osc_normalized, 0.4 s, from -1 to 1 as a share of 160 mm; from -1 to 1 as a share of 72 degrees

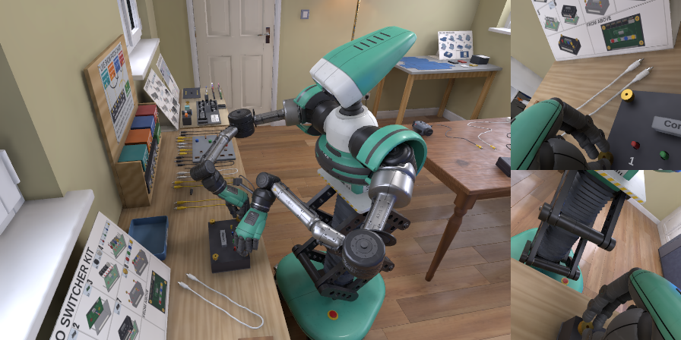R 457 -32 81, 0 0 -100, -94 35 0, 5, tips 15 37 125, 24 57 125, 7 57 126, -10 40 66, -21 39 59. L 486 126 81, 1 0 -100, -80 -60 -1, 5, tips 16 -37 125, 24 -56 126, 6 -57 126, -10 -40 66, -21 -39 60. Base. Camera 713 768 805, -31 -78 -54, -93 37 1

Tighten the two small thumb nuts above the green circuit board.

[-0.006, -0.009, -0.041, -0.001, -0.002, -0.548, 0.91, 0.000, 0.000, 0.000, 0.000, 0.000, 0.000, 0.000, 0.000, 0.000, 0.000, 0.000, 0.000, 0.000, 0.000, 0.000, -0.005, 0.007, -0.043, 0.007, -0.001, -0.548, 0.89, 0.000, 0.000, 0.000, 0.000, 0.000, 0.000, 0.000, 0.000, 0.000, 0.000, 0.000, 0.000, 0.000, 0.000, 0.000, 0.000, 0.000, 0.000]
